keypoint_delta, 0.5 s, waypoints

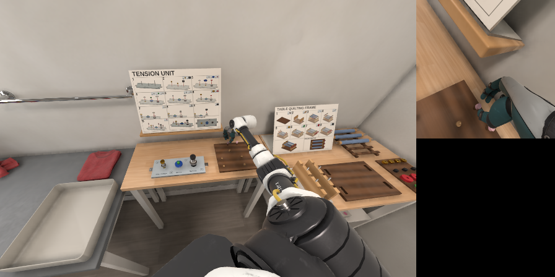R 142 618 670, 0 100 0, -53 0 85, 22, tips 15 28 124, 24 65 125, 6 65 125, -10 40 66, -21 39 60. Base. Head -37 41. Camera 1483, 1 67 74, 100 -1 0

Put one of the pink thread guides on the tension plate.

R499521499502500495498500503t500500500i500500500m500499500r499500500l501500500 B500500500
